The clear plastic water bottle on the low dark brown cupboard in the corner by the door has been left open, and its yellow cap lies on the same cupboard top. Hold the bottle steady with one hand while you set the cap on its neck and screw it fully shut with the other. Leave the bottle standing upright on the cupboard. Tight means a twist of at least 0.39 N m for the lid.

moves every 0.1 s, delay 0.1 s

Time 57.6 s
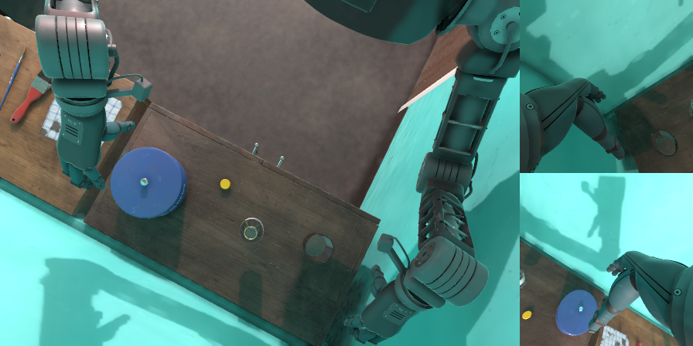C584 R439647272500600500454500411096t515488623i521606624m504606625r487607622e424648367 L554672204501600500545500589096t515512623i521394624m504394625r487393622e607691265

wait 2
Ri501500500r500489501
Ri502500500m501500500r500458494
Ri502500500m502500500r502437467
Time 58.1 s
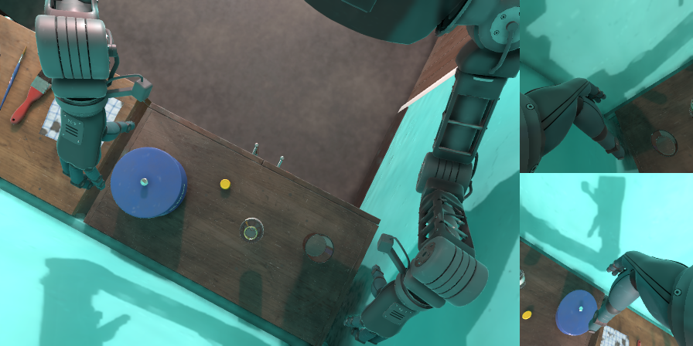C584 R439647272500600500454500411096t515488623i521606624m504606625r487604622e424648367 L554672204501600500545500589096t515512623i521394624m504394625r487393622e607691265

Rm502500500r503450448
Rr502478458
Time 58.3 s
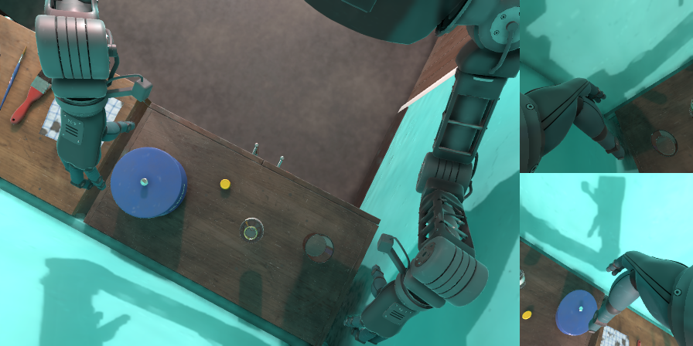C584 R439647272500600500454500411096t515488623i523605624m505606625r488562613e424648367 L554672204501600500545500589096t515512623i521394624m504394625r487393622e607691265

Rr501496479
Rr500499493
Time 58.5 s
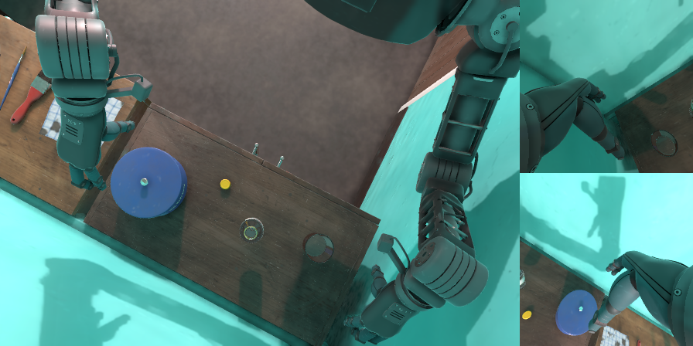C584 R439647272500600500454500411096t515488623i523606624m506606625r490540575e424648367 L554672204501600500545500589096t515512623i521394624m504394625r487393622e607691265

Rt500501500i500499500m500499500r500500495
R501502501500499500500t500512501i500485501m500488500 L493500500502499501500
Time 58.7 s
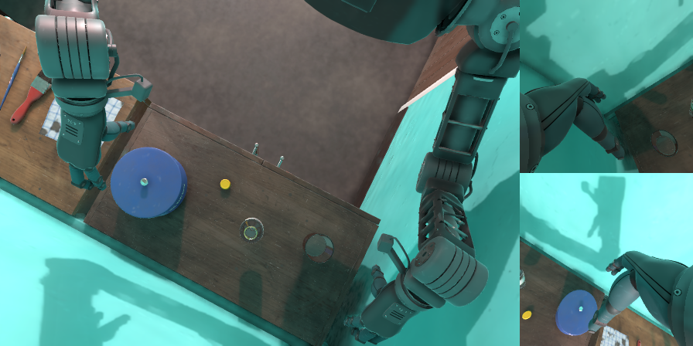C584 R439647272500600500454500411096t515488623i523606624m506606625r490539570e424648367 L554672204501600500545500589096t515512623i521394624m504394625r487393622e607691265

R503506503500498500500r500501498 L482501499505498503500
R505511506500497500500t500514501i501487500m500488500 L467502498510497506500
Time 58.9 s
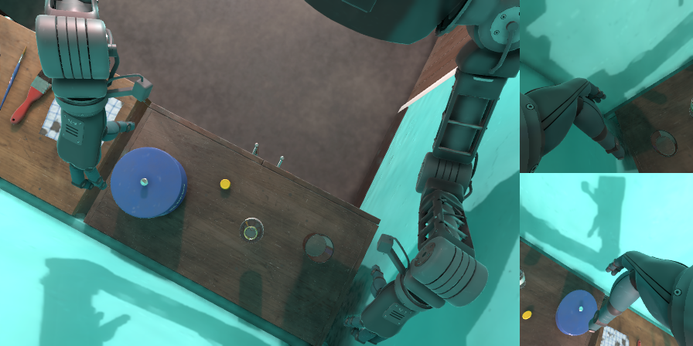C584 R439648272500600500454500411096t515491624i523601625m506603625r490540567e424648367 L553672204500600501545499590096t515512623i521394624m504394625r487393622e607691265

R508515508500496500500t500512500i501489500m500488500 L454503498514496508500e471485495
R509517509500495500500t500513500i500495500m500488500 L448503500515495510500e480482492
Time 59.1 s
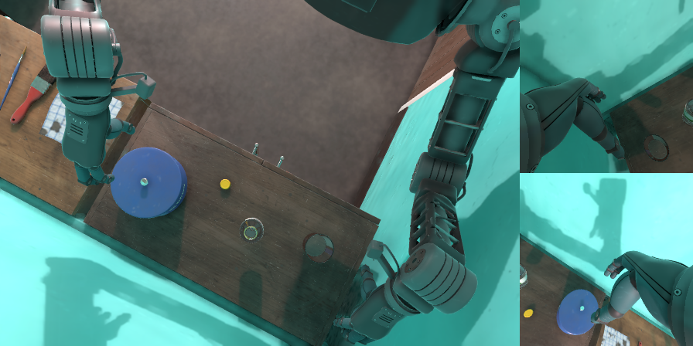C584 R440650274500600500456500410077t515500624i523590625m506594625r490540566e423649369 L547672204496600508543494590096t515512623i521394624m504394625r487393622e601689265

R510518509500495500500t500506500i500495500m500490500 L450503503514495512500e490484492
R510518510500495500500t500505500i500496500 L455504508513495514500e496491496
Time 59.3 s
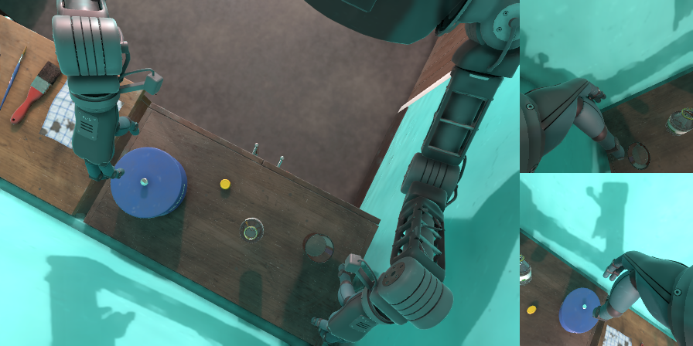C584 R442653275499600500459500409062t515508624i524584625m506586625r490540566e423651372 L535673204489598519540487591096t515512623i521394624m504394625r487393622e596685263

R509518510500495499500t500504500m500499500 L459504513512495516500e499499500
R509518510500495499500t501516498i499492499m500494498r500500497 L464504517510496518500e503508504
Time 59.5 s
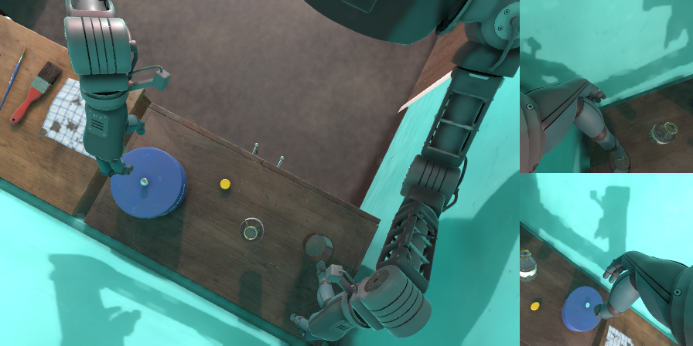C584 R444657277499600500463500407056t515511624i524582625m506581625r490540566e422652375 L525673206479594528538482591096t515512623i521394624m504394625r487393622e595683262

R509518510500495500500t500505500i500497500m500496500r500500499 L469505520508496518500e505516508
R510518509500495500500t500497500i500501500m501500500r500500501 L474504523506496519500e509521511
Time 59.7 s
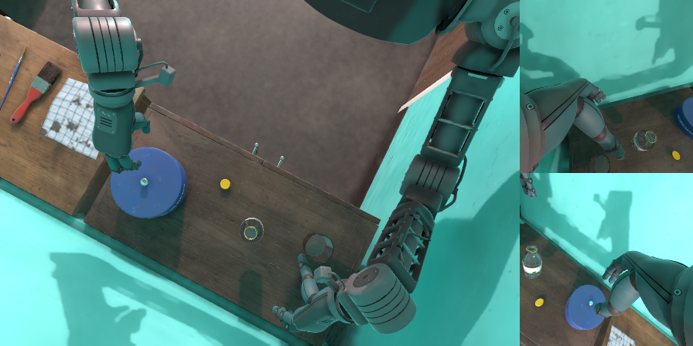C584 R446661279500600500466500406048t515517624i524579625m506580625r490540565e422654378 L517674210467588534538479590096t515512623i521394624m504394625r487393622e595684263

R509518509500495500500m500503501 L477504526505496519500e508527517
R509518510500495500500r500500501 L482504528504496519500e506531522
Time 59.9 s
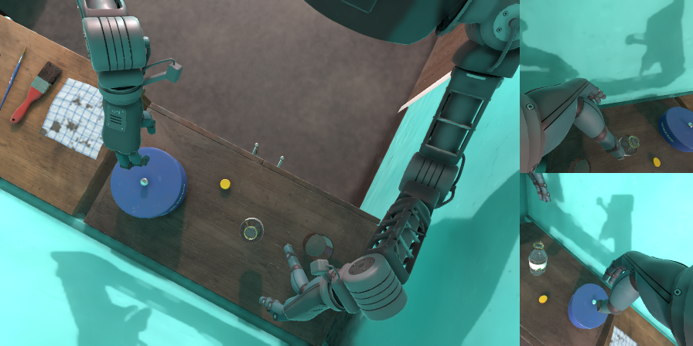C584 R448665281500600500470499405044t515519624i524578625m506578625r490540565e422655381 L511675215455581537538480590096t515512623i521394624m504394625r487393622e597688265

R509518510500495500500m500501500 L485504529503496519500e512531523
R509517509500495499500t500499500 L487505530502496520500e517531525
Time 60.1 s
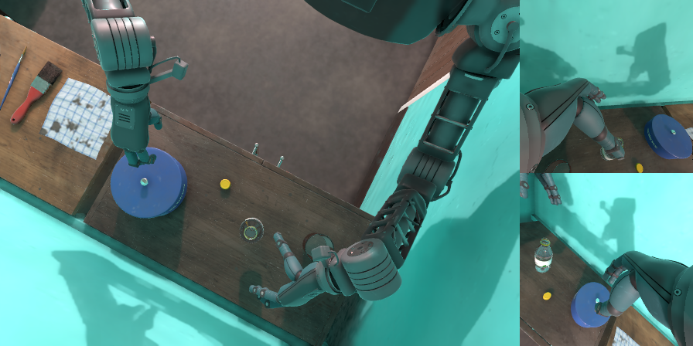C584 R450668283499600500472499404050t515515624i524580625m506580625r490540566e422655384 L507675219446575538538482591096t515512623i521394624m504394625r487393622e598694269

R510517509500495499500 L490504531501496520500
R509518510501495500500 L492504532501496519500
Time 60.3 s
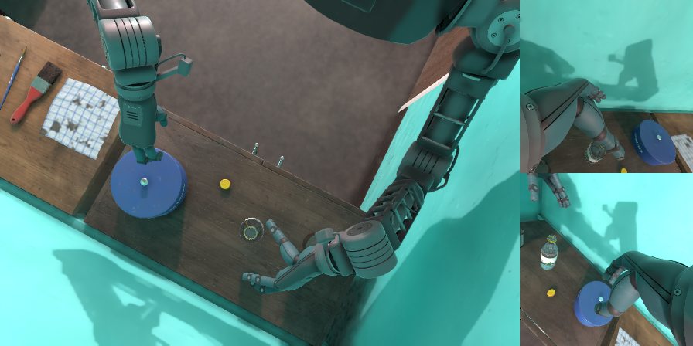C584 R452672285500600499477499403051t515514624i524580625m506580625r490540566e422656387 L503676227432563537537486592096t515512623i521394624m504394625r487393622e602701274

R509518510501495500500 L492504533501496519500e516528534
R509518509500495500500 L492504532500496520500e519525534
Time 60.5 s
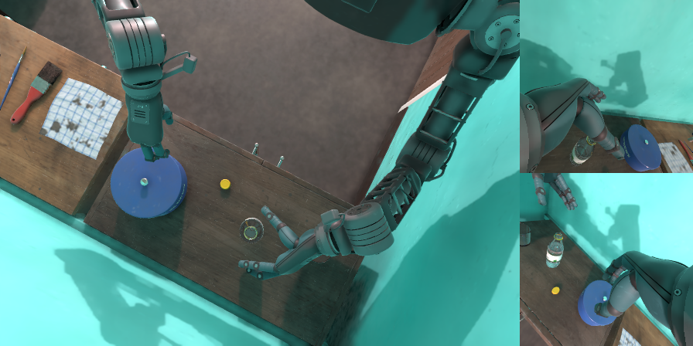C584 R454676287500600500480500402051t515514624i524580625m506580625r490540566e422656390 L501676234423553535536491593096t515512623i521394624m504394625r487393622e604708281

R510518509500495500500 L494504531500496520500e516524537
R509517509500495500500 L493505532501496519500e515521537
